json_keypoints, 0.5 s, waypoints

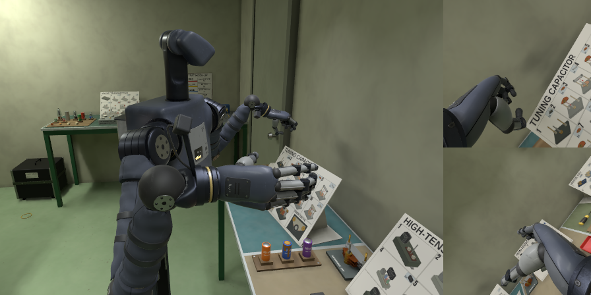R 423 -315 510, 32 95 -4, 95 -32 -1, 96, tips 15 -12 123, 21 106 124, 4 106 125, -13 107 122, -28 104 102. L 335 530 335, 33 24 -91, -92 -12 -36, 17, tips 17 -25 107, 17 -69 108, 6 -44 74, -10 -40 66, -21 -39 59. Base. Camera 489 -833 711, -32 89 -32, 94 33 0
{"right": {"points": [384.4, -428.6, 514.9, 368.0, -296.4, 511.2, 477.8, -333.6, 509.5], "thumb": [14.9, -12.0, 123.1], "index": [21.1, 105.6, 124.2], "middle": [3.9, 106.3, 125.3], "ring": [-12.5, 106.7, 121.6], "little": [-28.1, 104.4, 102.2]}, "left": {"points": [295.7, 500.6, 445.0, 317.7, 527.3, 328.6, 351.8, 531.7, 341.9], "thumb": [16.8, -24.5, 106.7], "index": [17.3, -69.1, 107.7], "middle": [6.4, -43.6, 74.1], "ring": [-9.8, -40.3, 66.1], "little": [-21.5, -38.6, 59.3]}, "base": [0.0, 0.0, 0.000]}

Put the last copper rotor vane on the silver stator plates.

{"right": {"points": [384.6, -428.7, 514.7, 368.2, -296.5, 511.0, 478.1, -333.8, 509.3]}, "left": {"points": [234.0, 604.6, 336.4, 242.4, 633.4, 218.8, 275.3, 644.7, 229.6], "thumb": [16.3, -24.9, 106.7], "index": [17.1, -68.6, 108.3], "middle": [6.4, -43.5, 73.5], "ring": [-9.8, -40.4, 65.5], "little": [-21.1, -38.8, 58.7]}}
